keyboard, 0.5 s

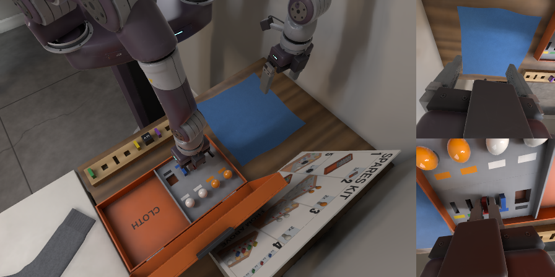R -45 675 281, 0 100 0, -80 -1 -61, 16. L 202 519 467, 0 100 0, -87 0 -50, 94. Base. Camera 710, 0 88 48, 100 0 0

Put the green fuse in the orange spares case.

R> a54 r32 s6
